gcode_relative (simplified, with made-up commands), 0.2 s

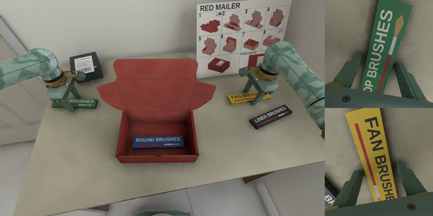R 589 -375 17, 0 0 -100, 99 17 0, 60. L 557 367 16, 0 -2 -100, -100 3 0, 59. Base. Head 0 55. Camera 158 0 543, 57 0 -82, 0 -100 0

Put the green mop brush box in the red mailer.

T1 G91 G1 X0.0 Y-0.5 Z-1.8
T2 G91 G1 X0.2 Y-0.3 Z-1.5
